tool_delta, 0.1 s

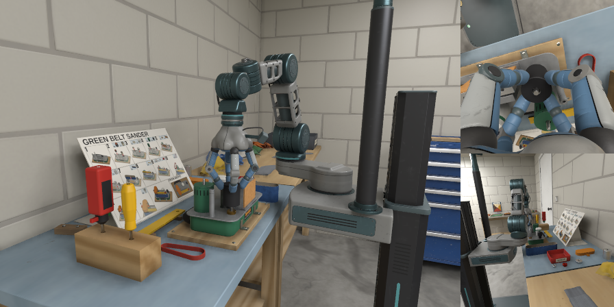R 5 218 799, 0 100 0, -99 0 -14, 38, tips 0 -30 156, 28 0 157, 0 27 157, -29 0 157. Base. Camera 370, 0 17 99, 100 -1 0

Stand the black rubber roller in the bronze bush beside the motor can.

R500500513500500500485t500522490i463498478m500465480r536498479 B500500500
